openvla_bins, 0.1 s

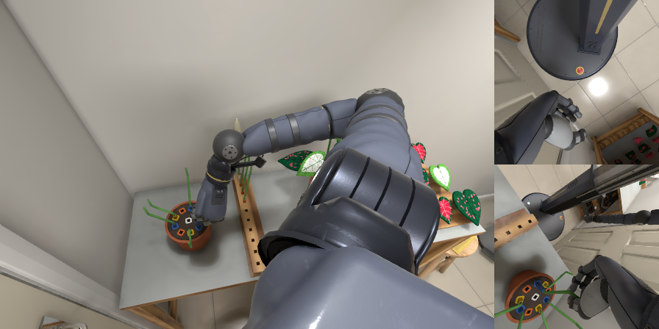R -119 128 630, -56 36 74, 16 93 -33, 0, tips 13 25 123, 21 42 116, 5 35 96, -9 33 67, -20 34 63. L -51 1000 507, 22 97 -7, 9 -9 -99, 21, tips 15 -29 124, 21 -64 125, 4 -65 125, -12 -65 122, -28 -67 109. Base. Head -56 49. Camera 1635, 0 -66 -75

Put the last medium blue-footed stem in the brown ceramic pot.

128 129 129 128 128 128 0 128 128 128 128 128 128 128 128 128 128 128 128 128 128 128 128 128 128 128 128 128 56 128 128 128 128 128 128 128 128 128 128 128 128 128 128 128 128 128 128 128 128
